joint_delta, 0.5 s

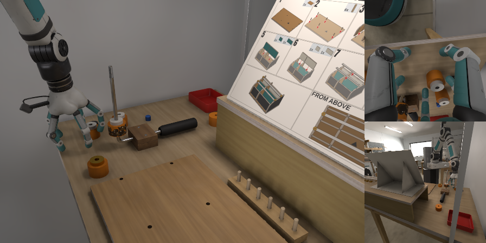R joints -2 35 119 -9 19 24, 546 1 30, 14 -5 -99, 96 -23 15, 104, tips 0 -60 147, 57 -19 147, 35 49 147, -35 49 146, -57 -19 147. Torso joints 671. Base. Camera -90 -503 455, 85 26 -45, 29 -96 0

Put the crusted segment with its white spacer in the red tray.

R530377596506513486500t500500500i500500500m500500500r500500500l500500500
